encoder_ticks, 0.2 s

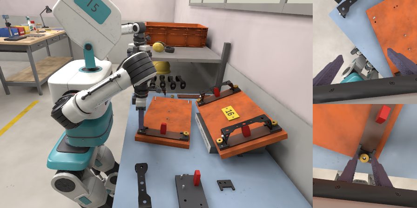R joints 127 8 -111 117 -61 63 95, 297 5 931, 0 0 -100, -1 -100 0, 40. L joints 11 119 24 122 134 -101 100, 271 330 1109, 0 0 -100, 87 -50 0, 128. Torso joints 314. Base. Camera 328 -824 1497, 5 88 -47, 100 -3 4
3492,2142,781,3382,1356,2760,3132,40,2175,3403,2321,3437,3575,901,3186,128,314,0,0,2048

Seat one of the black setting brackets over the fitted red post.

3500,2214,819,3393,1389,2830,3003,47,2174,3405,2322,3437,3576,901,3186,128,314,0,0,2048
